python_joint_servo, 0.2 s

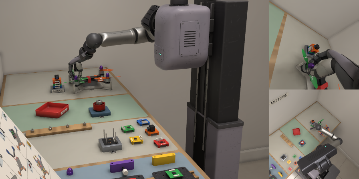R joints 128 118 43 125 -144 -71 65, 358 -433 73, 0 0 -100, 70 -71 0, 15, tips 13 25 105, 20 53 106, 5 52 106, -8 34 55. Torso joints 798. Base. Camera 571 1147 523, -28 -91 -31, -95 30 -1
arm.servo_j([2.228, 2.067, 0.748, 2.180, -2.519, -1.247, 1.129])
arm.gripper.move(0.015)
arm.move_thumb(0.013, 0.025, 0.105)
arm.move_index(0.020, 0.053, 0.106)
arm.move_middle(0.005, 0.052, 0.106)
arm.move_ring(-0.008, 0.034, 0.055)
torso.move(0.798)
base.move(0.000, 0.000, 0.000)

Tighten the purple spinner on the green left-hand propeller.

arm.servo_j([2.227, 2.069, 0.749, 2.188, -2.521, -1.252, 1.132])
arm.gripper.move(0.000)
arm.move_thumb(0.013, 0.037, 0.101)
arm.move_index(0.019, 0.046, 0.104)
arm.move_middle(0.005, 0.047, 0.103)
arm.move_ring(-0.008, 0.034, 0.054)
